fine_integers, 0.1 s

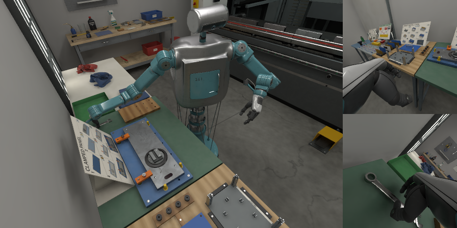R 62 -774 -8, -5 -2 -100, -90 -43 5, 14, tips 17 26 106, 17 67 107, 6 43 75. L 441 114 172, -10 -49 -87, -98 19 1, 37, tips 15 -11 124, 15 -82 126, 6 -44 74. Base. Camera 1062 -373 828, -75 11 -65, 20 98 -7
6201,-77446,-752,26227,-16497,-533,1405,1669,2636,10625,1738,6732,10742,607,4350,7460,44102,11351,17245,17241,-20780,4528,3707,1507,-1082,12440,1519,-8220,12552,612,-4357,7423,0,0,0

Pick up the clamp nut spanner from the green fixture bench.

6236,-77539,-2252,26282,-16434,-532,1393,1672,2628,10627,1736,6733,10734,606,4354,7476,44091,11361,17249,17241,-20780,4529,3730,1471,-1101,12436,1604,-8144,12561,610,-4372,7469,11,13,-1
